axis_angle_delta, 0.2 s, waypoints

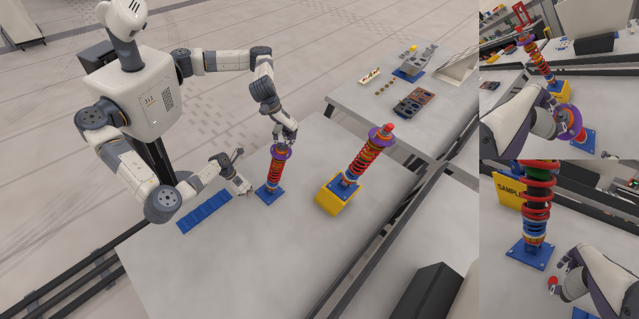R 517 34 56, 12 32 -94, 94 -34 0, 21, tips 15 22 124, 15 72 125, 6 43 74, -10 40 66, -21 39 60. L 610 102 365, 8 -25 -97, -95 -31 0, 11, tips 15 -29 124, 15 -65 125, 6 -44 74, -10 -40 66, -22 -39 60. Base. Camera 721 -455 987, -28 54 -80, 87 49 3

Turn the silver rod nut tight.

right position: 0.0 0.0 0.0; gripper: 2.1; thumb: 0.0 -0.1 0.0; index: 0.0 0.0 0.0; middle: 0.0 0.0 0.0; ring: 0.0 0.0 0.0; little: 0.0 0.0 -0.1
left position: 0.0 0.0 0.0; rotation: 0.00 0.00 1.00 5.2; gripper: 0.8; thumb: 0.0 -0.3 0.0; index: 0.0 -0.1 -0.1; middle: 0.0 0.0 0.0; ring: 0.0 0.0 0.0; little: 0.0 0.0 -0.1
base: 0.0 0.0 0.0
